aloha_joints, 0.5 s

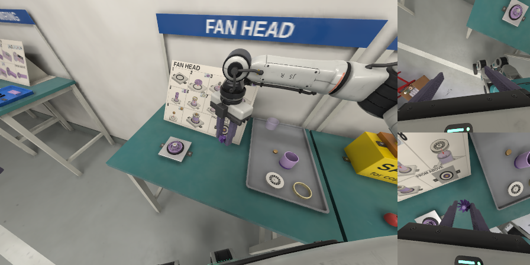R joints 97 38 -92 98 -84 92 -56, 469 -166 900, -1 -1 -100, -90 -45 1, 39. L joints 9 123 18 117 131 -97 32, 304 356 1085, 0 0 -100, 0 -100 0, 128. Torso joints 299. Base. Head -10 45. Camera 150 -14 1270, 70 -12 -71, -17 -99 0
[0.149, 2.139, 0.307, 2.035, 2.285, -1.685, 0.554, 1.00, 1.686, 0.661, -1.612, 1.715, -1.472, 1.598, -0.979, 0.30, 0.299, 0.000, 0.000, 0.000, -0.173, 0.785]

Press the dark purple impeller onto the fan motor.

[0.150, 2.137, 0.306, 2.035, 2.285, -1.685, 0.554, 1.00, 1.646, 0.280, -1.594, 1.390, -1.495, 1.579, -1.173, 0.22, 0.299, 0.000, 0.000, 0.000, -0.173, 0.785]
